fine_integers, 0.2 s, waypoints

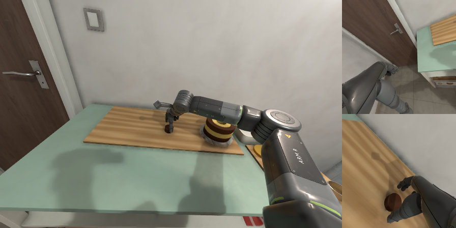R 612 -353 54, 0 1 -100, 94 -35 0, 75, tips 15 2 127, 23 91 126, 6 92 125, -10 40 66, -21 39 59. L 375 351 376, 0 0 -100, -100 0 0, 96, tips 15 12 123, 21 -106 124, 4 -106 125, -13 -107 122, -28 -104 102. Base. Head -32 21. Camera 187 -49 444, 69 -50 -52, -52 -85 12
61216,-35319,5376,-25721,-17938,-17,7467,1539,204,12666,2342,9141,12579,607,9200,12523,-995,4029,6602,-2117,3940,5899,37455,35143,37645,22193,-22202,33,9600,1501,1198,12309,2111,-10566,12424,399,-10619,12530,-1256,-10691,12154,-2815,-10436,10223,0,0,0,-5593,3620

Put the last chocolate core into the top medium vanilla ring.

61185,-35308,4310,-25715,-17935,-6,6327,1539,451,12454,2342,8090,12576,607,7995,12523,-998,4069,6530,-2087,3943,5912,37463,35139,37643,22199,-22208,33,9600,1501,1198,12309,2112,-10566,12424,399,-10619,12530,-1257,-10691,12154,-2816,-10436,10223,6,15,5,-5591,3620
